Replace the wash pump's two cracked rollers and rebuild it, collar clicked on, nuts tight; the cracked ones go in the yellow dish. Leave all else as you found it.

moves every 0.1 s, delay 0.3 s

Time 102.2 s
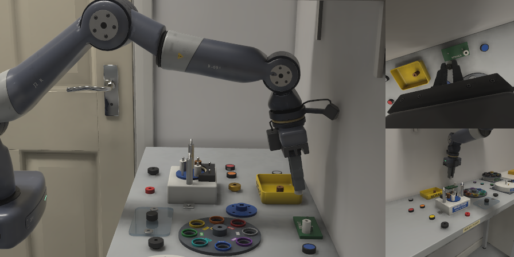C516 R547602519520598500498500400015e452520530

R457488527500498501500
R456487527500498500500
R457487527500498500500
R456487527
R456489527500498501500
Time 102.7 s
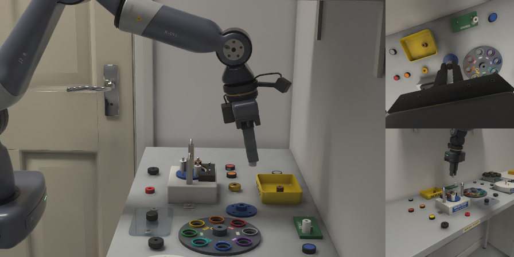C516 R524594533520598500501500400015e433502537

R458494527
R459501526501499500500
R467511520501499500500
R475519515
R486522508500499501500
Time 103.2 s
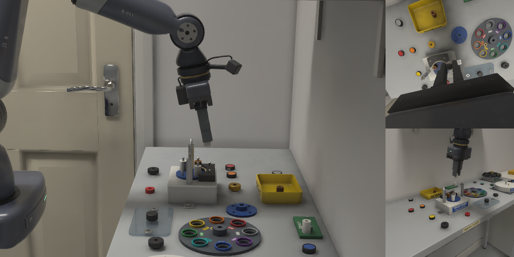C516 R503589546520598500504499400015e416494541

R494520503
R498512500
hold
hold
hold
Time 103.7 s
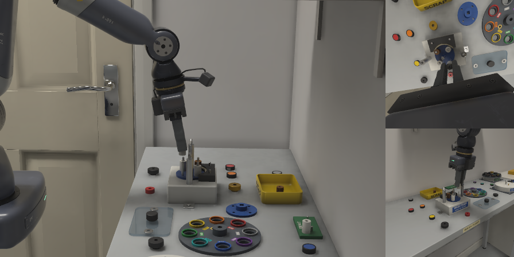C516 R491599553520598501506500400015e413492543

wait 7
R500500499
hold
hold
hold
hold
R500501499
R500503499
R499505500
R499505500
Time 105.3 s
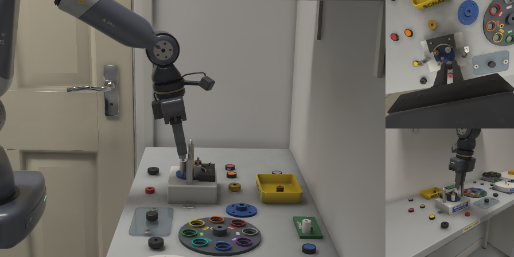C516 R492600553520598501505500400015e413493543

R499505499
R499505499
R499505500
R500505500
R500506499
